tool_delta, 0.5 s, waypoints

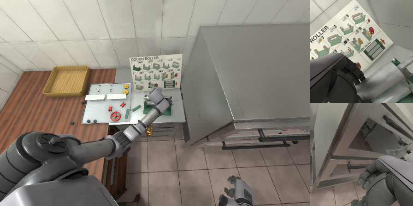R 368 721 -94, 0 100 0, 68 0 73, 31, tips 15 24 124, 23 70 125, 5 71 126, -13 70 122, -33 71 109. L 29 792 451, 0 100 0, -8 0 -100, 37, tips 15 -16 124, 22 -67 126, 5 -67 125, -12 -43 55, -28 -40 51. Base. Head 43 63. Camera 939, 0 89 45, 100 0 0

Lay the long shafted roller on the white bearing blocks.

R500501500500500500501t500500500i500500500m500500500r500500500l500501500 L501499525500500500485t507448478i498528489m500525487r500501500l500500500 B500500500
